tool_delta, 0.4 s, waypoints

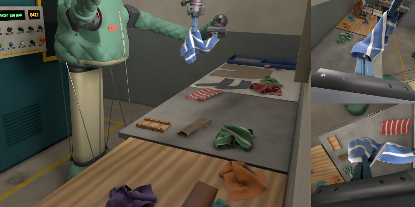R 209 129 1623, 0 100 0, 53 0 84, 3. L 337 208 1751, -33 52 -79, -92 1 39, 2. Base. Camera 1393, 1 32 95, 100 -2 0

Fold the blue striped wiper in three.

R501498532500500512502 L524507452496467503498 B500500500
